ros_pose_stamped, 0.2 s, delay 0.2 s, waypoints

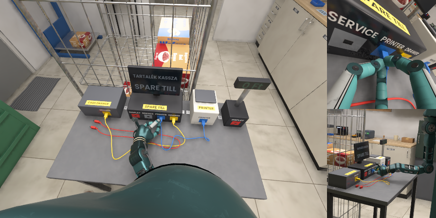R 466 169 46, 91 -30 -29, -25 -95 20, 0, tips 0 -2 151, 11 6 151, -9 5 154. Base. Head 17 54. Camera 94 22 725, 56 17 -81, 29 -96 0
pose: {position: {x: 0.4663, y: 0.1693, z: 0.0462}, orientation: {x: 0.803, y: -0.043, z: 0.574, w: 0.154}}
gripper: {position: 0.0000}
thumb: {thumb_x: 0.0000, thumb_y: -0.0018, thumb_z: 0.1512}
index: {index_x: 0.0108, index_y: 0.0063, index_z: 0.1511}
middle: {middle_x: -0.0091, middle_y: 0.0052, middle_z: 0.1539}
base: {forward: 0.0000, left: 0.0000, turn_left: 0.000}
head: {pan: 0.299, tilt: 0.949}

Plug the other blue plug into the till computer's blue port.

pose: {position: {x: 0.4695, y: 0.1663, z: 0.0451}, orientation: {x: 0.802, y: -0.042, z: 0.576, w: 0.156}}
gripper: {position: 0.0006}
thumb: {thumb_x: 0.0000, thumb_y: 0.0016, thumb_z: 0.1495}
index: {index_x: 0.0056, index_y: 0.0034, index_z: 0.1489}
middle: {middle_x: 0.0030, middle_y: -0.0014, middle_z: 0.1482}
head: {pan: 0.300, tilt: 0.949}
